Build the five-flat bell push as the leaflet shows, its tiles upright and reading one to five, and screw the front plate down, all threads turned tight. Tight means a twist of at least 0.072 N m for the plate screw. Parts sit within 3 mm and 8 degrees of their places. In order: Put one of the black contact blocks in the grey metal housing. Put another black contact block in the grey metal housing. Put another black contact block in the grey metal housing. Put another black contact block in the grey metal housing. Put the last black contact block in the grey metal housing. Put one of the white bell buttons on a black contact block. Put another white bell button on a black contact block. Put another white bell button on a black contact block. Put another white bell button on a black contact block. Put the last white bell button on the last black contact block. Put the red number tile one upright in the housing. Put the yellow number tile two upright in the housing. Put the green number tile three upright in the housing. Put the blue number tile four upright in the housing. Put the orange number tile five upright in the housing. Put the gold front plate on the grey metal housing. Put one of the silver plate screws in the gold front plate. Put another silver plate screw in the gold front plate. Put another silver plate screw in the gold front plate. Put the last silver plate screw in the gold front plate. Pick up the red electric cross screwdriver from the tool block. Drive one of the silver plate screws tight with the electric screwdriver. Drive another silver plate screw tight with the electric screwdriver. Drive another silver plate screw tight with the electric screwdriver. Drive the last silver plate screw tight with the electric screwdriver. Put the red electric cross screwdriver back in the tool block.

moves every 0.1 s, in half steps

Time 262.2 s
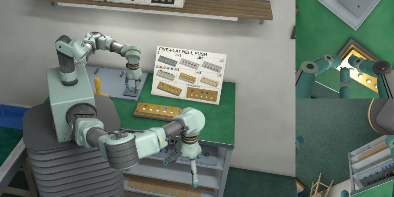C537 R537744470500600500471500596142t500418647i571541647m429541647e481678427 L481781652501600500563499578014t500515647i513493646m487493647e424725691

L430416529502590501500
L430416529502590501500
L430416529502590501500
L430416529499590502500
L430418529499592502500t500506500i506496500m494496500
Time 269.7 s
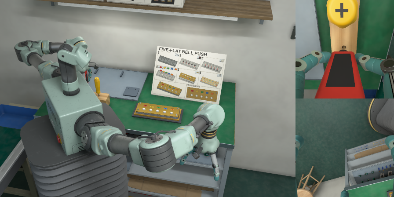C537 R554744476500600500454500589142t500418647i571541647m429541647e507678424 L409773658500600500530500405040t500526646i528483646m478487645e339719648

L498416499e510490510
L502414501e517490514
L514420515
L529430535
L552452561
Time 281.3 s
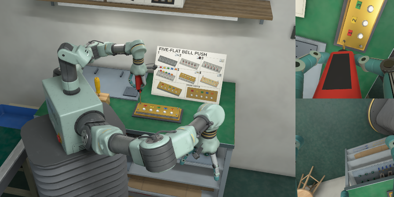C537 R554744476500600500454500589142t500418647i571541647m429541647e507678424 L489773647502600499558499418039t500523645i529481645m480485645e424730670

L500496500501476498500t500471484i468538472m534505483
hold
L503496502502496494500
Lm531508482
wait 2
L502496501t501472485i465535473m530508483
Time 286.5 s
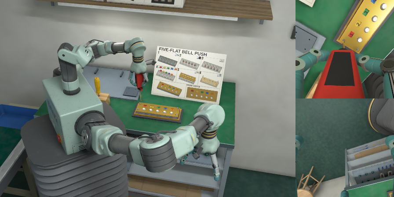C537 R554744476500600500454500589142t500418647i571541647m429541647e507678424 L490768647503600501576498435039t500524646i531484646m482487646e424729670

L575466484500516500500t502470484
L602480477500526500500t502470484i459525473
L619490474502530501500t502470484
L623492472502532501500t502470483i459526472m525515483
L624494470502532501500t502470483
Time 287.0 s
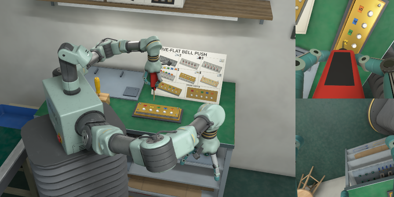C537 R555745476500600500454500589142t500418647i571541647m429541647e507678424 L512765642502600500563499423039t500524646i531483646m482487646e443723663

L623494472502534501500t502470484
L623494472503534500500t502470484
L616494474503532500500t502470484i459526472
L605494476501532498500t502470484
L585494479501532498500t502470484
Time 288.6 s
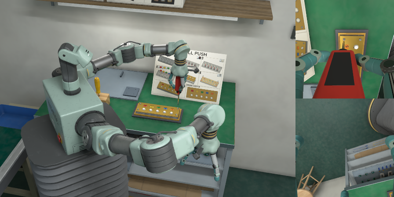C537 R555745476500600500454500589142t500418647i571541647m429541647e507678424 L544767635501600501531501405038t500525646i530483646m481488646e473716640

L496532499t502470483
L496524499t502470483
L496518499t502470483
L496512499t502470484i459526472
L494514501t502470484i460526473
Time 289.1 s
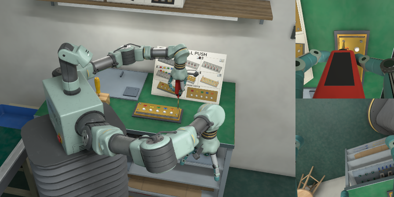C537 R554744476500600500454500589142t500418647i571541647m429541647e507678424 L544771635501600501530501405038t500525646i530483645m481488645e473719640

L496512502t502470484
L496510502t502470484
Lt502470484m526514484
Lt502470484
Lt502470484
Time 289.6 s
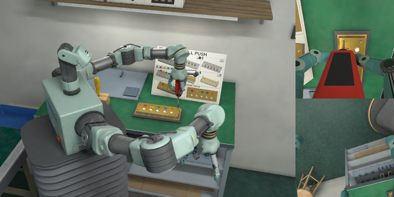C537 R555745476500600500454500589142t500418647i571541647m429541647e507678424 L544772635502600501530500405038t500524646i530483645m481487645e473720640

L494508501t502470484
L494508501500502500500t502470484
Lt502470484
Lt502470484
Lt502470484
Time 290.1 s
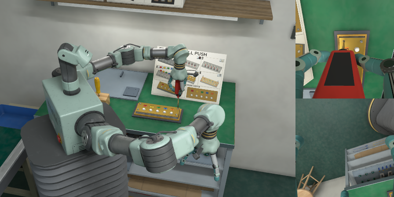C537 R555744476500600500454500589142t500418647i571541647m429541647e507678424 L544772635502600501529500404038t500524646i530483645m481487645e472720641

Lt502470484
L496508502t502470484
L496508502499502502500t502470484
Lt502470484
L494510501t502470484
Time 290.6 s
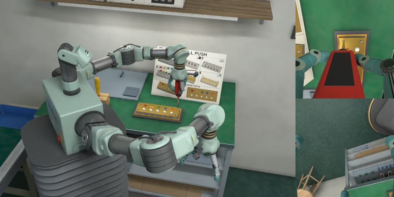C537 R554744476500600500454500589142t500418647i571541647m429541647e507678424 L544772635502600501529500404038t500524646i530483645m481487645e473720640

Lt502470484
L496508499t502470484
L496508499500502500500t502470484
Lt502470484
Lt502470484
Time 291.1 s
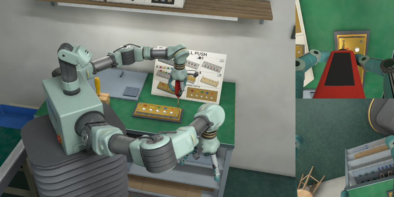C537 R555744476500600500454500589142t500418647i571541647m429541647e507678424 L544772635502600501528500404038t500524646i530483645m481487645e472720641

L496508502t502470484
Lt502470484
L496508502499502502500t502470484
Lt502470484
Lt502470484
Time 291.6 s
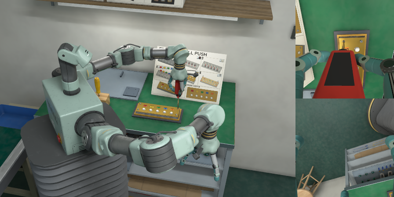C537 R554744476500600500454500589142t500418647i571541647m429541647e507678424 L544772635502600500527500404038t500524646i530483645m481487645e472720640

Lt502470484
Lt502470484
L496508499t502470484
Lt502470484
Lt502470484
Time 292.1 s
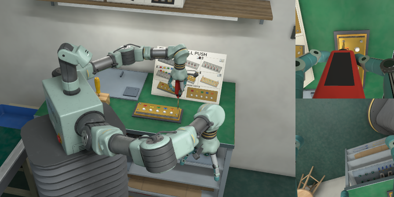C537 R555744476500600500454500589142t500418647i571541647m429541647e507678424 L544772635502600500527500404038t500524646i530483645m481487645e473720640

L494508501t502470484i460527472
Lt502470484
Lt502470484
Lt502470484i461527473
Lt502470484
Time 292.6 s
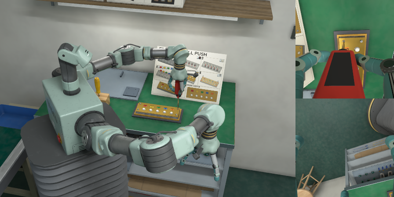C537 R555744476500600500454500589142t500418647i571541647m429541647e507678424 L544772635502600500527500404038t500524646i530483645m481487645e472720641

Lt502470484
Lt502470484
Lt502470484
Lt502470484
L496506499500502500500t502470484
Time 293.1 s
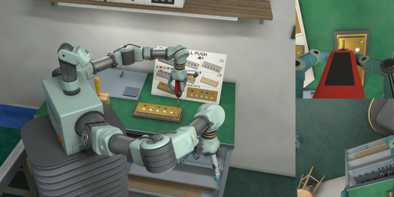C537 R555744476500600500454500589142t500418647i571541647m429541647e507678424 L544772635502600500527500404038t500525646i530483645m481487645e472720641

L496504499t502470484
Lt502470484m526514484
Lt502470484
Lt502470484
L496504502499502502500t502470484
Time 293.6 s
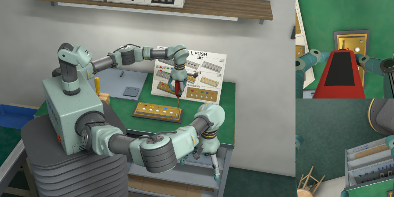C537 R555744476500600500454500589142t500418647i571541647m429541647e507678424 L544772635502600501526500403038t500525646i530483645m481487645e472720641

Lt502470484
Lt502470484
L496502499500502500500t502470484
Lt502470484
L496504499t502470484
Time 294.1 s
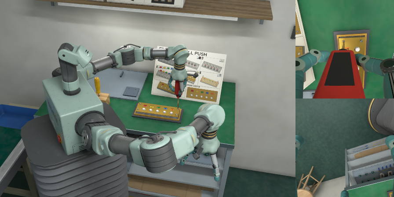C537 R555744476500600500454500589142t500418647i571541647m429541647e507678424 L544773635501600500525500403038t500525646i530483645m481487645e472720641

Lt502470484m526513484
L496504499500502500500t502470484
L497496500500500500500t502470484
Lt502470484
Lt502470484i461528472
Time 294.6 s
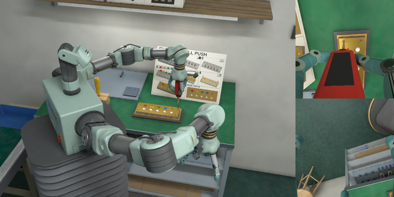C537 R555745476500600500454500589142t500418647i571541647m429541647e507678424 L544773635502600500525500403038t500525646i529482645m480488645e472720641

Lt502470484i460529471m527512484
Lt502470484
L496496499500498500500t502470483i461528471
L496496499500490500500t502470483i462528472m527511484
L496496499500480500500t502470483
L496496499500474500500t502470484
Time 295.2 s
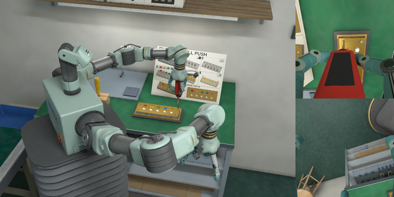C537 R555745476500600500454500589142t500418647i571541647m429541647e507678424 L544773635501600500530500405038t500525646i529483645m481487645e472720640

L496494499500474497500t502470484i462528473
L497492500500482497500t502470484
L497488500t502470483
L497482500500496500500t502470483
L495474497t502470483
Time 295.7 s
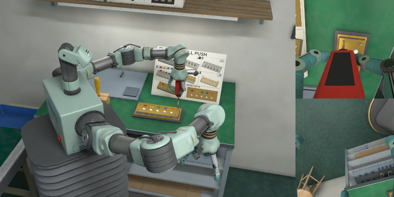C537 R555744476500600500454500589142t500418647i571541647m429541647e507678424 L544772635502600500541500409038t500525646i530483645m481487645e472720641

L492460487t502470483
L488452472500502500500t502470483
L483460451500508500500t502470483
L480474435500516500500t502470483
L478488433500520500500t502470483
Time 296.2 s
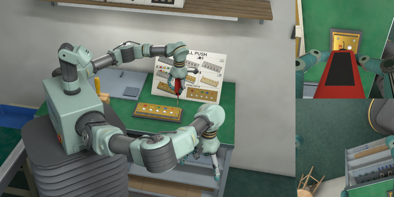C537 R555744476500600500454500589142t500418647i571541647m429541647e507678424 L542765628502600501538500407039t500525646i530483645m481487645e472716641

L484492447500520500500t502470483
L489496468t502470483
Lt502470483
Lt502470483
Lt502470483
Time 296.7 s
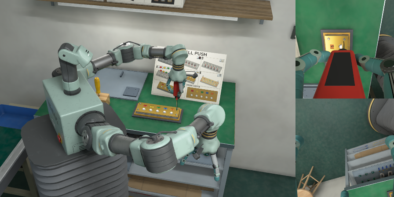C537 R555745476500600500454500589142t500418647i571541647m429541647e507678424 L540765621502600501530500405039t500525646i530483645m481487645e472716641

Lt502470483
Lt502470483
L496504499t502470483
L497518498499500502500t502470483
L495530497t502470483
L496532499t502470483
L496528499500502500500t502470483
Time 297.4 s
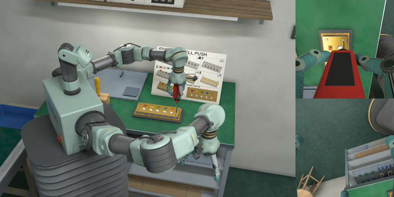C537 R555745476500600500454500589142t500418647i571541647m429541647e507678424 L540769620501600500530500404039t500525646i530483645m481487645e472719641

L496518502t502470483
L494514501t502470483
L494512501t502470484
L496512499500502500500t502470484
Lt502470484
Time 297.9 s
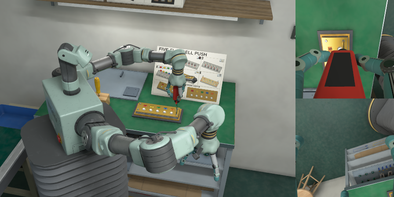C537 R554744476500600500454500589142t500418647i571541647m429541647e507678424 L540771620502600500529500404038t500525646i530483645m481487645e472720641

L496510502t502470484
L496508502t502470484
Lt502471484m526513485
Lt502471484
Lt502470484
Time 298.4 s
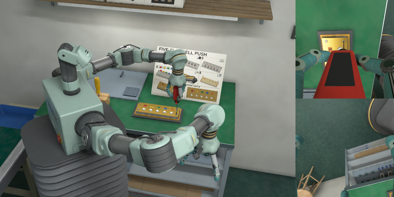C537 R555745476500600500454500589142t500418647i571541647m429541647e507678424 L540772621502600500528500404038t500525646i530483645m481487645e472720641

Lt502470484
Lt502470484
Lt502471484
L496508502499502502500t502471484
Lt502470484
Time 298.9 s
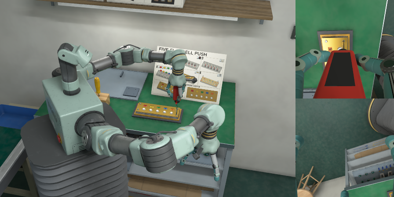C537 R555744476500600500454500589142t500418647i571541647m429541647e507678424 L540772621501600500528500404038t500525646i530483645m481487645e472720641

Lt502470484
L496508499t502471484
L496508499502502501500t502471484
Lt502470484
Lt502470484
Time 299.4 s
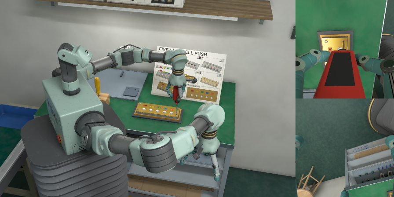C537 R555744476500600500454500589142t500418647i571541647m429541647e507678424 L540772621501600500527500404038t500525646i530483645m481487645e472720641

Lt502471484
L494506501499502502500t502471484
L494508501t502471484
Lt502470484
Lt502470484
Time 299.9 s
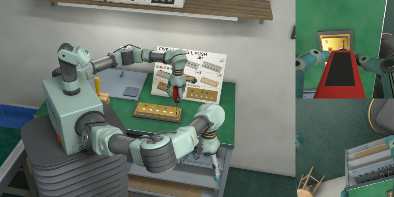C537 R555744476500600500454500589142t500418647i571541647m429541647e507678424 L540772621501600500526500403038t500525646i530483645m481487645e472720641

Lt502470484
Lt502470484
Lt502470484
Lt502470484
L496508502t502470484
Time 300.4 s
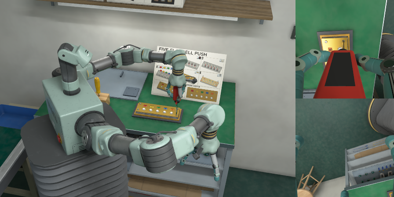C537 R555744476500600500454500589142t500418647i571541647m429541647e507678424 L540772621501600500526500403038t500525646i530483645m481487645e472720641

Lt502470484
Lt502471484
Lt502471484
Lt502471484
Lt502470484
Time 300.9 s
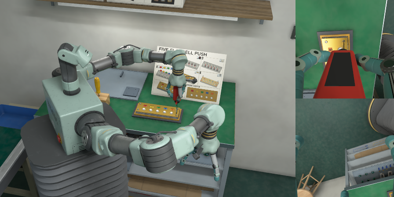C537 R555744476500600500454500589142t500418647i571541647m429541647e507678424 L540772621501600500526500403038t500525646i530483645m481487645e472720641

Lt502470484
Lt502471484
Lt502471484
L496506499500502500500t502471484
Lt502470484
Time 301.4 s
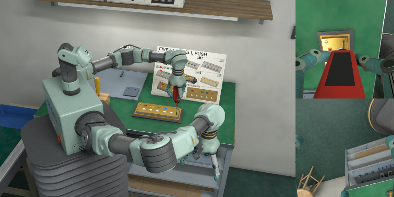C537 R555744476500600500454500589142t500418647i571541647m429541647e507678424 L540772621501600500526500403038t500525646i530483645m481487645e472720641

L494504501t502470484
Lt502470484
Lt502470484
Lt502471484
L496504499499502502500t502471484
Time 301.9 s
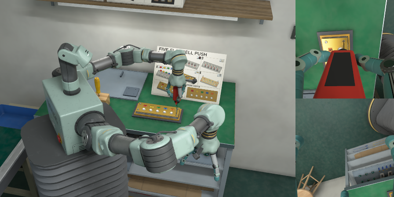C537 R555744476500600500454500589142t500418647i571541647m429541647e507678424 L540772621502600500525500403038t500525646i530483645m481487645e472721641

Lt502470484
Lt502470484
L496504499502502501500t502470484
Lt502470484
Lt502470484m525513485
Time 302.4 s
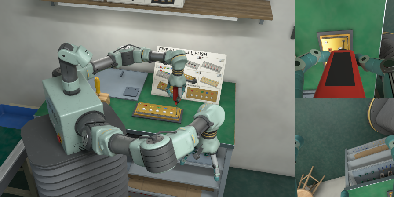C537 R555744476500600500454500589142t500418647i571541647m429541647e507678424 L540772621501600501524500403038t500525646i530483645m481487645e472720641

Lt502471484
L496504502499502502500t502471484
Lt502470484
Lt502470484
Lt502471484
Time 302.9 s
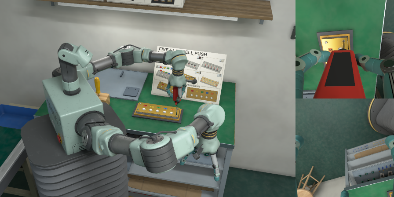C537 R555745476500600500454500589142t500418647i571541647m429541647e507678424 L540773621501600500523500403038t500525646i530483645m481487645e472720641

L496504499t502471484
L496504499500502500500t502470484
Lt502470484
L497496500500500500500t502470484m526512485
Lt502470484
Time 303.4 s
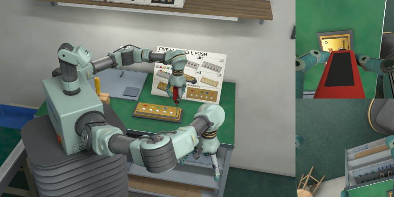C537 R555744476500600500454500589142t500418647i571541647m429541647e507678424 L540773621502600500523500403038t500525646i529482645m480488645e472720641

Lt502470484
Lt502470484i462529472m527510485
Lt502470483i462530471
Lt502470483
L494496501500498500500t502470483i463530472
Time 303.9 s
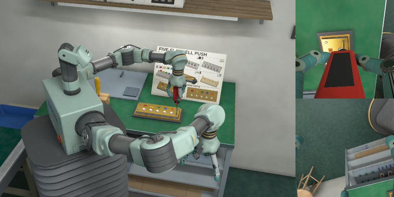C537 R555745476500600500454500589142t500418647i571541647m429541647e507678424 L540773621501600500524500403038t500525646i528482645m480488646e472720641

L496496499500488500500t502470483
L497496500500478500500t502470484m527510485
L497496500500472500500t502470484
L497494500500472500500t502470484
L497492500t502470484
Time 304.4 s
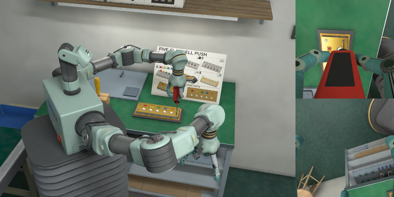C537 R555744476500600500454500589142t500418647i571541647m429541647e507678424 L540773621501600500537500407039t500525646i529483645m481487645e472721641

L497488500t502470484
L497482500t502470484
L490472500t502471484
L475458504t502470484i462529473
L448452512t502470484
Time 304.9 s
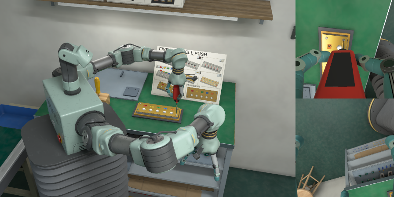C537 R555745476500600500454500589142t500418647i571541647m429541647e507678424 L540769621501600500540500408039t500525646i530483645m481487645e472719641

L411462523500502500500t502470484
L379476530500506500500t502470484
L359490533500508500500t502471484e397514587
L351494534500508500500t502470484e391518582
L351496534499508502500t502470484
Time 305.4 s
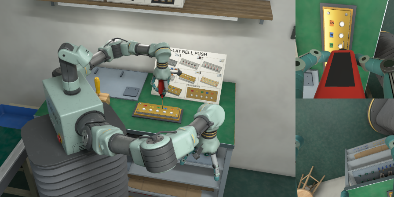C537 R554744476500600500454500589142t500418647i571541647m429541647e507678424 L518765626502600501537500407039t500525646i530483645m481487645e454718657

L355496532499508502500t502470484
L362496530499508502500t502471484
L377498526500508503500t502471484
L399498522500508503500t502470484
L428498515499508502500t502470484
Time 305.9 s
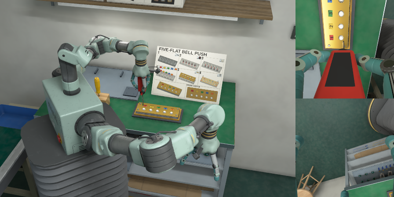C537 R554744476500600500454500589142t500418647i571541647m429541647e507678424 L491765632501600501532500405039t500525646i530483645m481487645e432720668

L459496510t502470484
L480496503t502470484
Lt502470484
Lt502470484
Lt502470484
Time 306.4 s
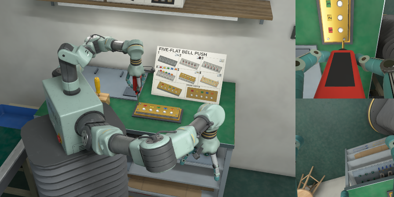C537 R555745476500600500454500589142t500418647i571541647m429541647e507678424 L486765633501600500529500404039t500525646i530483645m481487645e427720669

Lt502470484
L497506498502500501500t502470484
L497520498t502470484m526512485
L498530496t502470484
L497532498t502470484
L497526498500502500500t502470484
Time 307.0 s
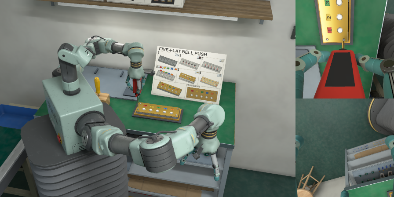C537 R555744476500600500454500589142t500418647i571541647m429541647e507678424 L486769633500600501529501404039t500525646i530483645m481487645e427722669

L497518500t502470484
L497512500t502470484
L497512500t502471484
Lt502471484
L496508502t502471484
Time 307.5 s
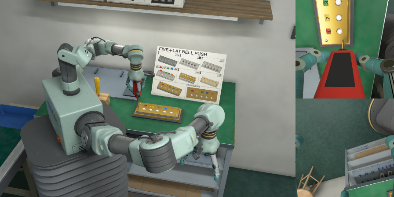C537 R554744476500600500454500589142t500418647i571541647m429541647e507678424 L486771633501600501529501404038t500525646i530483645m481487645e427723669

L496506502499502502500t502471484
Lt502471484
Lt502471484
L496506502502502501500t502471484
Lt502471484
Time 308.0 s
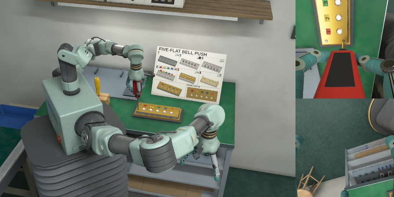C537 R555745476500600500454500589142t500418647i571541647m429541647e507678424 L486772633501600501528500404038t500525646i530483645m481487645e427723669

Lt502471484
L497506500t502471484
Lt502471484
Lt502471484
Lt502471484
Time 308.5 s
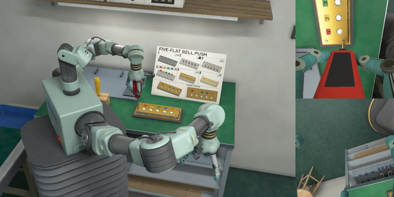C537 R555744476500600500454500589142t500418647i571541647m429541647e507678424 L486772633500600501527501404038t500525646i530483645m481487645e427723669

L496508502t502471484
Lt502471484
L496506502499502502500t502471484i462528473
Lt502471484
Lt502471484
